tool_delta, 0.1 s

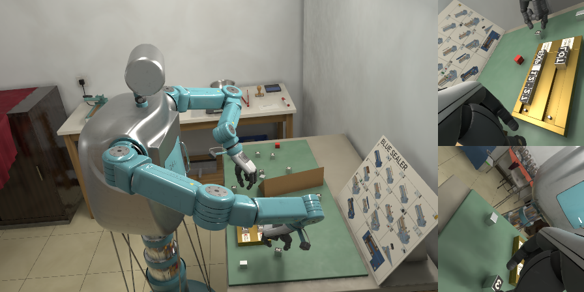R 101 854 865, 10 97 23, -93 1 37, 22, tips 15 21 125, 15 73 125, 6 44 74. L 21 825 1165, -8 100 5, -83 -10 55, 3, tips 15 -34 124, 16 -60 125, 6 -44 74. Base. Camera 912, -5 48 87, 100 10 0

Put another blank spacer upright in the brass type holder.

R500500500500500500499t500500500i500499500m500500500 L497501498500500501502t500503500i499497500m500500499 B500500500
